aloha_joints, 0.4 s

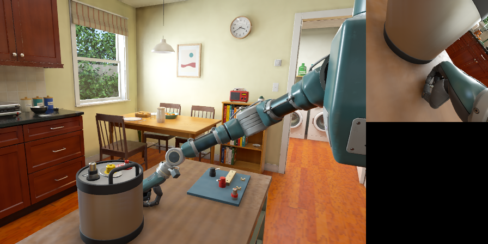R joints 56 33 -86 57 91 -27 -27, 639 -143 815, 1 2 -100, 76 65 2, 0, tips 18 37 105, 19 53 107, 6 44 67, -10 41 60, -21 40 54. Torso joints 826. Base. Camera 147 521 1310, 46 -87 -19, -88 -47 2
[0.978, 0.579, -1.500, 1.000, 1.594, -0.465, -0.466, 0.00, 0.018, 0.037, 0.105, 0.019, 0.053, 0.107, 0.006, 0.044, 0.067, -0.010, 0.041, 0.060, -0.021, 0.040, 0.054, 0.826, 0.000, 0.000, 0.000]

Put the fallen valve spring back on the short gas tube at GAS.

[1.001, 0.604, -1.512, 1.052, 1.556, -0.478, -0.404, 0.00, 0.018, 0.038, 0.105, 0.019, 0.052, 0.107, 0.006, 0.043, 0.068, -0.010, 0.041, 0.060, -0.021, 0.040, 0.055, 0.826, 0.000, 0.000, 0.000]
